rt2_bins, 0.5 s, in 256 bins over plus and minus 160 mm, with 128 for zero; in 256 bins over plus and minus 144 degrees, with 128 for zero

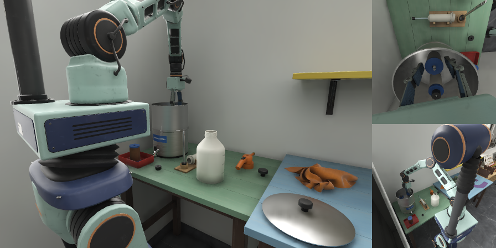R 552 279 237, 0 0 -100, -94 -34 0, 66. Base. Camera -176 -486 388, 71 68 -20, 69 -72 -1

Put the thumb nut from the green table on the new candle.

0 121 125 191 128 128 139 166 128 128 128
